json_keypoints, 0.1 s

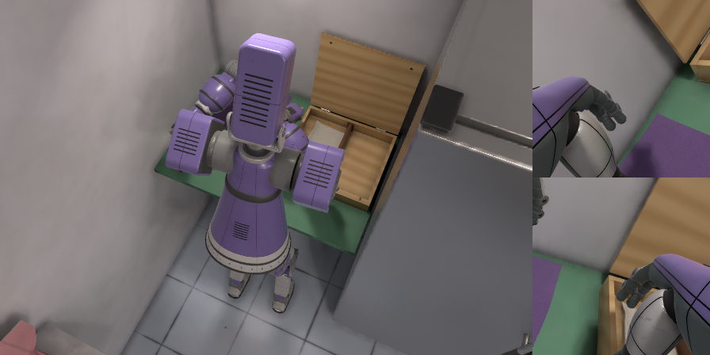R 429 19 134, 13 5 -99, 89 -44 10, 69, tips 15 5 124, 24 89 125, 7 89 125, -10 40 66. L 557 167 133, 13 2 -99, -83 56 -10, 69, tips 15 -5 124, 23 -89 125, 6 -89 125, -10 -40 66. Base. Camera -629 -278 1687, 45 17 -88, 32 -95 -2
{"right": {"points": [412.4, 12.6, 252.5, 389.0, 38.3, 129.3, 468.2, -0.6, 138.1], "thumb": [15.0, 5.1, 124.2], "index": [23.6, 88.8, 125.0], "middle": [6.6, 88.6, 125.0], "ring": [-10.0, 40.2, 66.2]}, "left": {"points": [542.1, 165.1, 252.3, 520.3, 191.8, 129.0, 594.0, 142.3, 137.5], "thumb": [15.1, -4.7, 124.3], "index": [23.4, -88.8, 125.3], "middle": [6.1, -88.9, 125.4], "ring": [-9.9, -40.2, 65.8]}, "base": [0.0, 0.0, 0.000]}

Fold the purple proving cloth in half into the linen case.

{"right": {"points": [412.6, 13.0, 252.4, 389.3, 38.6, 129.3, 468.3, -0.1, 138.0], "index": [23.6, 89.0, 125.0], "middle": [6.6, 89.1, 125.0], "ring": [-10.0, 40.0, 66.1]}, "left": {"points": [542.4, 165.4, 252.1, 520.4, 192.2, 128.8, 594.3, 142.6, 137.3], "thumb": [15.2, -4.6, 124.3], "index": [23.4, -89.0, 125.2], "middle": [6.1, -89.1, 125.4], "ring": [-9.9, -40.5, 65.6]}, "base": [3.8, -8.0, 0.033]}
